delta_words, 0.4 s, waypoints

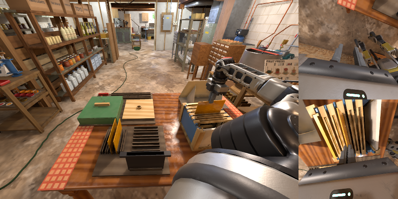R 360 377 515, 1 100 0, 11 0 -99, 2. L -398 317 33, 0 100 0, 99 0 11, 34. Base. Head -46 36. Camera 646, 0 58 81, 100 0 0

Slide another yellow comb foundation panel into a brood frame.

R right 2 down 62 tipaway 0 close 2 L right 0 B500500500
